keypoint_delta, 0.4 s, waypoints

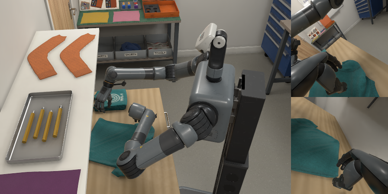R -257 1167 1315, 0 100 0, -59 1 -81, 35, tips 17 21 124, 26 72 125, 6 72 125, -15 73 121. L -41 1155 1161, 0 100 0, 0 0 -100, 44, tips 17 -17 124, 26 -77 125, 6 -77 124, -15 -77 121. Base. Camera 1273, -1 64 77, 100 2 0

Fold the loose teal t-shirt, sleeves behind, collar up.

R473551483498500508503501493t500500500i500500500m500500500r500500500 L530556593489500507511499496t500500500i500500500m500500500r500500500 B500500500
